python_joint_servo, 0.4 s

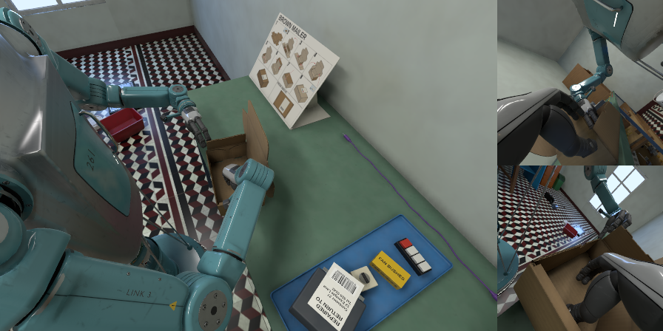R joints 36 22 -51 89 66 -68 -55, 407 -38 817, 4 2 -100, -9 100 1, 51, tips 15 16 124, 21 80 125, 4 83 125. L joints 9 35 -20 88 123 -68 -98, 373 133 888, 9 -75 -66, -6 66 -75, 50, tips 15 -14 124, 21 -79 125, 4 -80 125. Torso joints 355. Base. Camera 279 -422 1467, 26 55 -79, 89 -45 -2
right.servo_j([0.636, 0.378, -0.892, 1.547, 1.149, -1.192, -0.961])
right.gripper.move(0.051)
right.move_thumb(0.015, 0.016, 0.124)
right.move_index(0.021, 0.080, 0.125)
right.move_middle(0.004, 0.083, 0.125)
left.servo_j([0.161, 0.606, -0.346, 1.540, 2.154, -1.185, -1.718])
left.gripper.move(0.050)
left.move_thumb(0.015, -0.014, 0.124)
left.move_index(0.021, -0.079, 0.125)
left.move_middle(0.004, -0.080, 0.125)
torso.move(0.355)
base.move(0.000, 0.000, 0.000)

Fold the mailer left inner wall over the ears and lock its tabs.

right.servo_j([0.624, 0.378, -0.890, 1.523, 1.162, -1.177, -0.992])
right.gripper.move(0.059)
right.move_thumb(0.015, 0.011, 0.124)
right.move_index(0.021, 0.083, 0.125)
right.move_middle(0.004, 0.084, 0.126)
left.servo_j([0.274, 0.637, -0.528, 1.679, 1.922, -0.997, -1.453])
left.gripper.move(0.051)
left.move_index(0.021, -0.080, 0.126)
left.move_middle(0.004, -0.082, 0.126)
torso.move(0.354)
